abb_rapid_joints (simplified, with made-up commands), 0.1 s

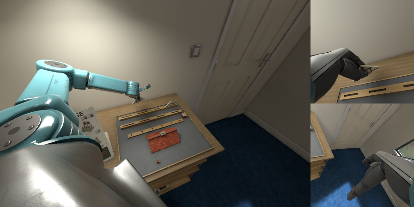R joints 76 52 -57 134 -122 100 -111, 429 -200 309, 0 0 -100, 100 0 0, 96, tips 15 -12 123, 21 106 124, 4 106 125. L joints 100 81 -122 107 34 -68 134, 454 543 146, 34 -1 -94, -17 -98 -5, 1, tips 15 -39 124, 21 -55 125, 4 -55 125. Torso joints 373. Base. Head 43 41. Camera 109 57 617, 55 51 -66, 68 -73 0
T_ROB_R: MoveAbsJ [76.4,52.4,-57.4,133.7,-122.4,99.9,-111.0], v10, fine, tool0;
T_ROB_R: g_MoveTo 96.0;
T_ROB_R: Set_thumb [15.0,-12.0,123.1];
T_ROB_R: Set_index [21.2,105.6,124.3];
T_ROB_R: Set_middle [4.0,106.3,125.3];
T_ROB_L: MoveAbsJ [99.8,80.9,-122.1,106.8,34.2,-68.0,134.2], v10, fine, tool0;
T_ROB_L: g_MoveTo 1.2;
T_ROB_L: Set_thumb [15.1,-38.7,124.1];
T_ROB_L: Set_index [20.6,-55.1,125.1];
T_ROB_L: Set_middle [3.5,-54.8,125.2];
Set_torso [373.0];
Set_base [0.0,0.0,0.0];
Set_head [43.0,41.4];

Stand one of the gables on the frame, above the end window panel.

T_ROB_R: MoveAbsJ [76.4,52.4,-57.5,133.7,-122.5,99.9,-111.0], v10, fine, tool0;
T_ROB_L: MoveAbsJ [100.5,89.2,-120.1,111.0,34.2,-72.5,133.6], v400, fine, tool0;
T_ROB_L: g_MoveTo 0.0;
T_ROB_L: Set_thumb [16.1,-51.2,119.8];
T_ROB_L: Set_index [20.2,-47.3,122.2];
T_ROB_L: Set_middle [4.1,-50.9,123.3];
Set_base [-0.2,0.1,0.0];
Set_head [42.9,41.4];
